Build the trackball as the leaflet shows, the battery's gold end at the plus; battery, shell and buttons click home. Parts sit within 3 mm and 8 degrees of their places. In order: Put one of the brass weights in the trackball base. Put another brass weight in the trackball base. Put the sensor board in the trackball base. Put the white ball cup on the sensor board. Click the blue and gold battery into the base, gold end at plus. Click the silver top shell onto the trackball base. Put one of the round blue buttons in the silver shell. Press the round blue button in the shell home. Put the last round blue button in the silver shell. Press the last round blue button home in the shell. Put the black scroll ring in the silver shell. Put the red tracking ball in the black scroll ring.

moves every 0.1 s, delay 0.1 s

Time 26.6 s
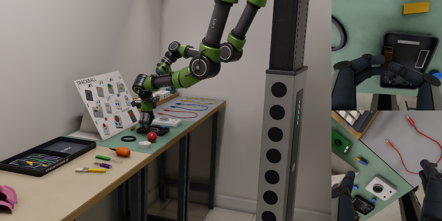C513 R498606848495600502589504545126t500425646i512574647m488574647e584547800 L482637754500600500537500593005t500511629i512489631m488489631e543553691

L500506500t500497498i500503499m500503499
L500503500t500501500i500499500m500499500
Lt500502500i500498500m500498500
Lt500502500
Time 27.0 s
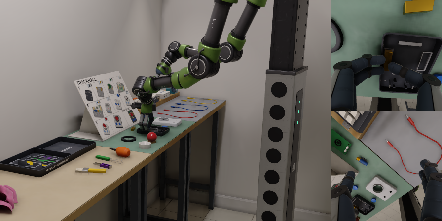C513 R498606848495600502589504545126t500425646i512574647m488574647e584547800 L482639754500600500537500593005t500511629i512489631m488489631e542553691

Li500498500
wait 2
L501493499
L501487499
L501482499t500501500
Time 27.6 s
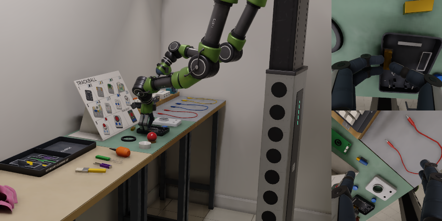C513 R498606848495600502589504545126t500425646i512574647m488574647e584547800 L482639754500600501537500593009t500513629i512487631m488487631e543553691

L501481499
L501486499
hold
hold
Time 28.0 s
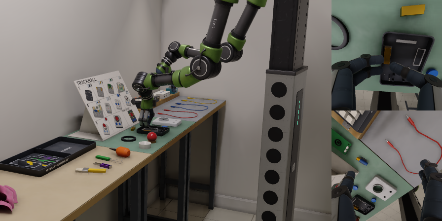C513 R498606848495600502589504545126t500425646i512574647m488574647e584547800 L482634754500600501537500593010t500514629i512487631m488487631e544553690

hold
hold
Lt500503503i500498502m500498502
Lt500516513i500485511m500485511
Lt500538519i500463518m500463518
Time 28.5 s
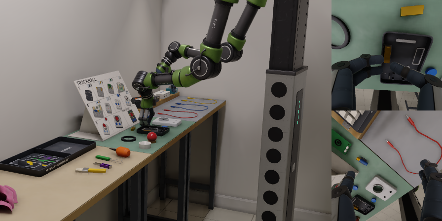C513 R498606848495600502589504545126t500425646i512574647m488574647e584547800 L482633754500600501537500593013t500516631i512485632m488486632e544553690

Lt500551513i500451513m500450513
Lt500543504i500456504m500456504
Lt500525498
Lt500511497i500488497m500488497
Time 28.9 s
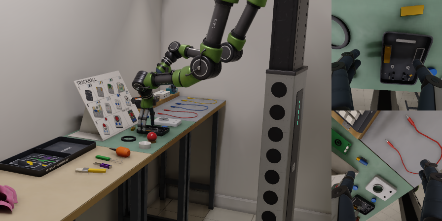C513 R498606848495600502589504545126t500425646i512574647m488574647e584547800 L482633754500600501537500593118t500568648i512433649m488434648e544553690

Lm500495499
Li500498499
L500498500500500501500t500492500i500508500m500509500
L498496502500500503500t500488500i500513500m500512500
L494494506501501507500t500488500i500512500m500511499
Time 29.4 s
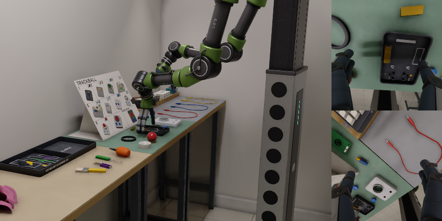C513 R498606848495600502589504545126t500425646i512574647m488574647e584547800 L482633754500600500537500593126t500573646i512429647m488428647e544553690

L489493512502501512500t500489499i500511499m500510499
L485494518503501518500t500489500i500511500m500511500
L481496522504501522500t500488500i500512500m500512500
L479498525505501525500t500488500i500513500m500512500
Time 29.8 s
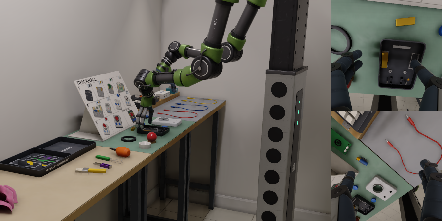C513 R498606848495600502589504545126t500425646i512574647m488574647e584547800 L478631758489599502537503593095t500557645i512445646m488444647e545554690

L477499526505501527500t500488500i500512500m500512500
L478501525505501526500t500488500i500512500m500512500
L480503522504501523500t500488500i500511500m500512500
L483503518504501519500t500497500i500503500m500502500
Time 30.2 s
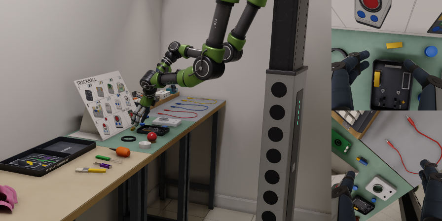C513 R498606848495600502589504545126t500425646i512574647m488574647e584547800 L470631766462592506537509593066t500542646i512460647m488459647e547554691

L488504514503501515500t500490498i500508499m500507499
L491504509502500511500t500498500i500501500m500501500
L495504506502500508500t500491498i500507499m500508499
L497503503t500501501i500500501m500502501
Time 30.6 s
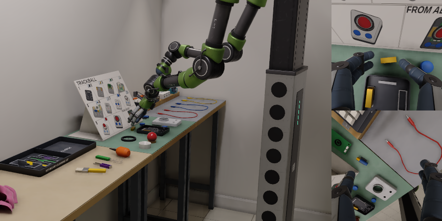C513 R498606848495600502589504545126t500425646i512574647m488574647e584547800 L465633771445583509535513593049t500532645i512467646m488466646e547553692

L499502501
Lm500499500
hold
hold
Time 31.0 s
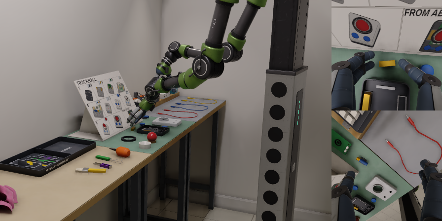C513 R498606848495600502589504545126t500425646i512574647m488574647e584547800 L464634772442581510535514593048t500533646i512468647m488468647e547553693

L500504500
L500508500500499501500
L500512500
L501513500
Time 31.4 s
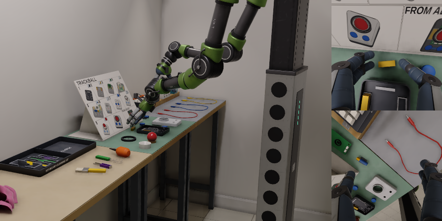C513 R498606848495600502589504545126t500425646i512574647m488574647e584547800 L464636772442581509534514593049t500533646i512467647m488468646e546553694

L501512500
L501509500t500495500i500505500m500504501
Li500506500
L501503499t500495500i500506500m500505500
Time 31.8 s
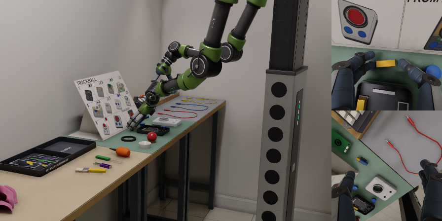C513 R498606848495600502589504545126t500425646i512574647m488574647e584547800 L464639772441580509534514593042t500530646i512471647m488470647e544552695

Lt500495500i500506500m500506500
Lt500497499i500503499m500503499
Lt500491497i500506498m500507498
Lt500486496i500510497m500510497
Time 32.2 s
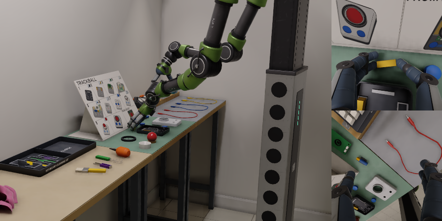C513 R498606848495600502589504545126t500425646i512574647m488574647e584547800 L464639773441580509534514593034t500526645i512477646m488474646e544552695

Lt500484495i500511497m500513497
Lt500486496
L500498499m500516496
L501493499500502500500t500490498i500501500m500514497
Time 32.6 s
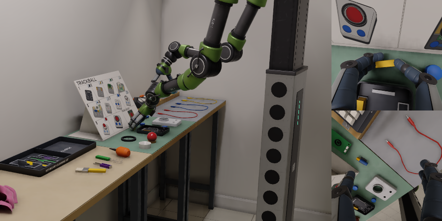C513 R498606848495600502589504545126t500425646i512574647m488574647e584547800 L464640772441580509534514593026t500522644i512486644m488472647e544552695

L503486499500506500500t500493499i500498501m500512497
L508480498500517500500t500498500i500494502m500508498
L514477498500529500500t500501500i500492502m500506498
L519480497500538500500m500506499
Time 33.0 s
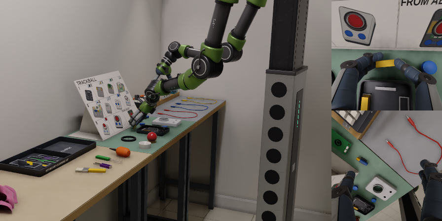C513 R498606848495600502589504545126t500425646i512574647m488574647e584547800 L465636772443581515543514589029t500524645i512484645m488472647e546553693

L521483497500544500500
L521488497501546500500t500496499i500500501m500508498
L521491498501547500500t500492498i500504499m500510497
L521493499501547499500t500487496i500507498m500513496
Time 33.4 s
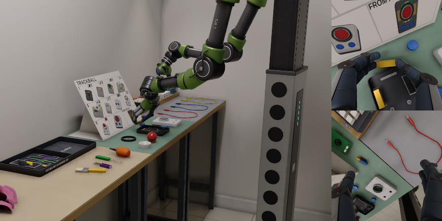C513 R498606848495600502589504545126t500425646i512574647m488574647e584547800 L472631772456581539579515560032t500525645i512479646m488474647e547554689

L521495498500547499500t500486496i500507498m500513497
L521496498500547499500t500489497i500504499
L521498498499546500500t500492498i500499500m500512497
L521500499499546500500t500496499i500497501m500510498
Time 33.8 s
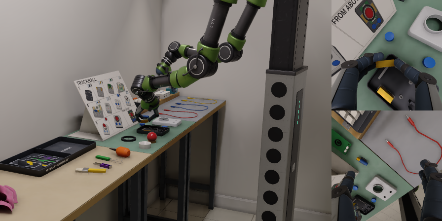C513 R498606848495600502589504545126t500425646i512574647m488574647e584547800 L479630773481581556598514513026t500522644i512486644m488472647e541552692

L520502499499545500500t500498500i500495501m500509498
L518504499500541499500t500499500i500495501m500508498
L515505499500534499500t500499500i500496501m500507498
L511506499500524499500
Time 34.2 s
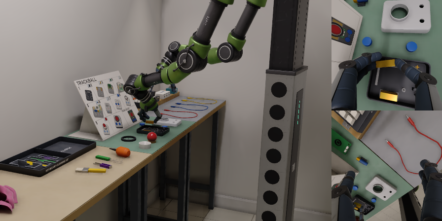C513 R498606848495600502589504545126t500425646i512574647m488574647e584547800 L486631773512581558591514462031t500525645i512481645m488473647e528546702

L508506500499516500500t500496499i500500501m500508498
Lt500494499i500501500
L503502499t500497499i500499500m500506499
L501500499500501500500i500499500
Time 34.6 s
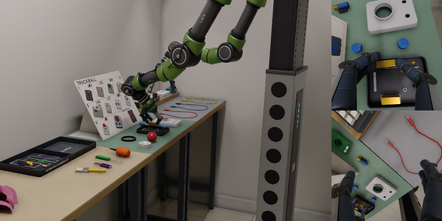C513 R498606848495600502589504545126t500425646i512574647m488574647e584547800 L488633773519581555585514450031t500525645i512480646m488473646e524544705

hold
hold
Lt500496499
L501499499m500507499
Li500501500
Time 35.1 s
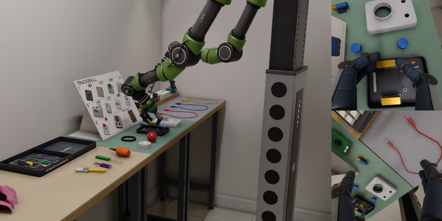C513 R498606848495600502589504545126t500425646i512574647m488574647e584547800 L488633773520581555585514449032t500525645i512480646m488473647e523543706

L501500498501500500500
L502502497503501499500
L502506497504501498500
L501509498i500499500m500506498
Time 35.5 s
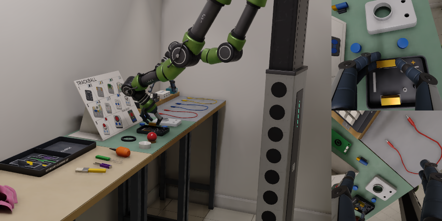C513 R498606848495600502589504545126t500425646i512574647m488574647e584547800 L488633773520580556585514449032t500525645i512480646m488473647e523543706

L501509498502501499500t500497499
L501508499
L501506499t500498500m500503500
L501503499t500499500i500501500m500500501
